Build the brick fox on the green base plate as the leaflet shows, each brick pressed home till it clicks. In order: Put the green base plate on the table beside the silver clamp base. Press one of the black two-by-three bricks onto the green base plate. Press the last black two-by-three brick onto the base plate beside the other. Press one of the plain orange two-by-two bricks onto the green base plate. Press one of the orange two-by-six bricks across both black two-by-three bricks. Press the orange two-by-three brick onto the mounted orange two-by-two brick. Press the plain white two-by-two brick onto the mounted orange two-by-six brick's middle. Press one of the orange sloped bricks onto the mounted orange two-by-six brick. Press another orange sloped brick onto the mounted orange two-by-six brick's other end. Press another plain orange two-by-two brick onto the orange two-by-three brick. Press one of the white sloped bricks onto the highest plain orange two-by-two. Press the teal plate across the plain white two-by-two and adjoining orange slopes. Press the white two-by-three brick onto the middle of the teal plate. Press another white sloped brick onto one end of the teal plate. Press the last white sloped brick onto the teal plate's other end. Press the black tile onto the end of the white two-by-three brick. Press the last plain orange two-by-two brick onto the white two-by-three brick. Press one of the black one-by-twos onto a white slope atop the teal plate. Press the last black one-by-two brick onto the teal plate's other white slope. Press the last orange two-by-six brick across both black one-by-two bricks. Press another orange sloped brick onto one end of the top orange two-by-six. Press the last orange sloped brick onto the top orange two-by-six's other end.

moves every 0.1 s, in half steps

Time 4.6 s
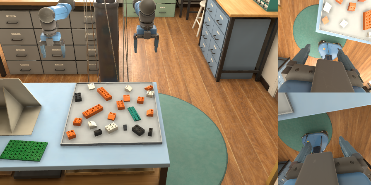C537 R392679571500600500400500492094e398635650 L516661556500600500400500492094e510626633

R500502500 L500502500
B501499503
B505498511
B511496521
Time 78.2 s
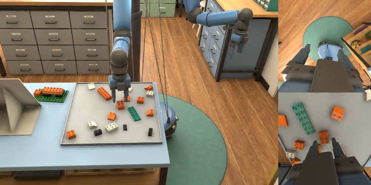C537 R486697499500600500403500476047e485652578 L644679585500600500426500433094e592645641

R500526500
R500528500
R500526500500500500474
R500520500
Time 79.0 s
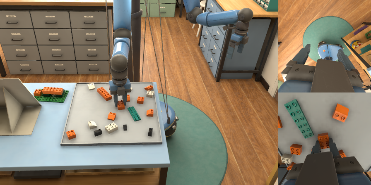C537 R486704499500600500403500476030e485652579 L644679585500600500426500433094e592645641

hold
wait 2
R500482500
R496460501
R482450505500498500500
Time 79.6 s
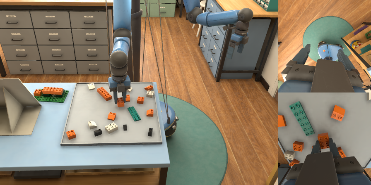C537 R485697500500600500403500476030e485652579 L644679585500600500426500433094e592645641

R462450509500492500500
R433462512500482500500
R408476518500474500500
R397488520501468502500
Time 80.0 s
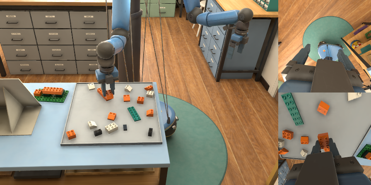C537 R469689503501600499408500461030e482652579 L644679585500600500426500433094e593645641

R396494518501464502500
R400496518501462502500
R406496519501462502500
R408496518501464502500
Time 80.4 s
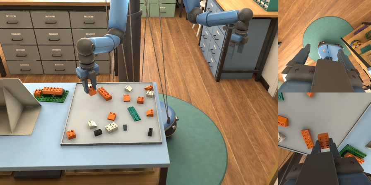C537 R447688507500600500423501436030e477652578 L644679585500600500426500433094e592645641

R409496516498464501500
R411496515498462501500
R411496515501462502500
R412496517501464502500
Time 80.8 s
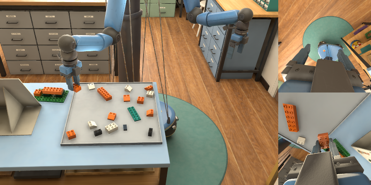C537 R427687510501600500444500417030e470650575 L644679585500600500426500433094e593645641

R412496517500464500500
R409498516500464500500
R405498517499462503500
R400496520499462503500
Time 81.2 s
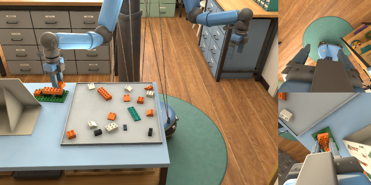C537 R407686514500600500469500405030e461647572 L644679585500600500426500433094e593645641

R397496520500464500500
R394502519500468500500
R399508519499472503500
R420522514499484503500
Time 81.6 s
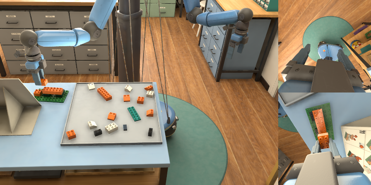C537 R384686518500600500492500400030e447641568 L644679585500600500426500433094e593645641

R446532510
R473530504
R493520500
R500512500
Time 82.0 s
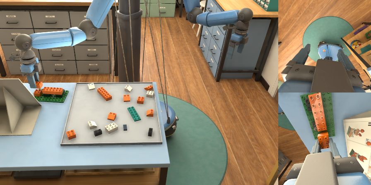C537 R379692519500600500492500400030e443638567 L644679585500600500426500433094e592645641

hold
hold
R500504500
hold
hold
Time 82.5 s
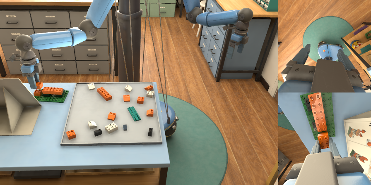C537 R379692520500600500492500400030e443638568 L644679585500600500426500433094e592645641

hold
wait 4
R500512500500498500500
R503520501
R503520501
